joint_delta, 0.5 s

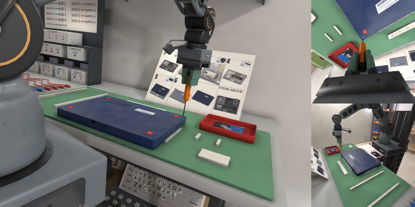R joints 0 38 81 0 61 10, 595 -1 159, 1 0 -100, 17 98 1, 18. Torso joints 540. Base. Camera -9 -317 257, 78 57 -27, 61 -78 12

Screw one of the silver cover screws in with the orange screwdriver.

R501499501500499551491 B500500500
